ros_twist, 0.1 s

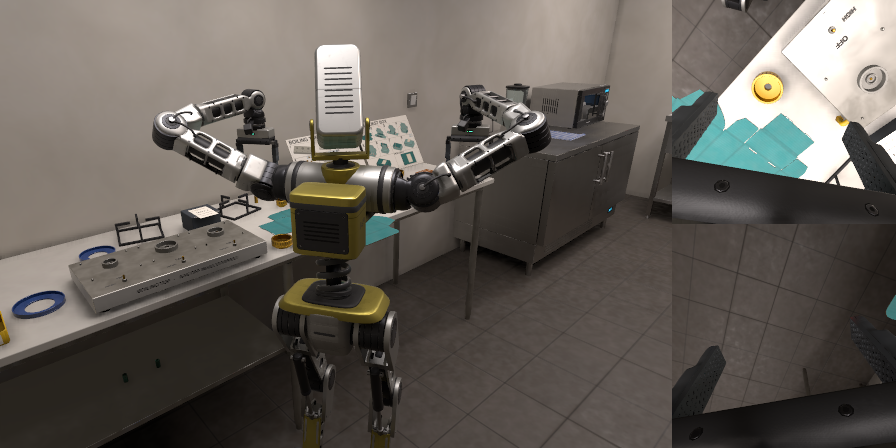R 388 -310 321, 0 0 -100, 0 100 0, 110. L 221 338 323, 0 0 -100, 0 100 0, 110. Base. Camera -1095 -365 702, 88 30 -37, 31 -95 -3

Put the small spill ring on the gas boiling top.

right_twist: {linear: {x: 0.000, y: 0.000, z: 0.000}, angular: {x: 0.00, y: 0.00, z: 0.00}}
right_gripper: {position: 0.110}
left_twist: {linear: {x: 0.000, y: 0.000, z: 0.000}, angular: {x: 0.00, y: 0.00, z: 0.00}}
left_gripper: {position: 0.110}
cmd_vel: {linear: {x: 0.205, y: -0.004}, angular: {z: -0.55}}
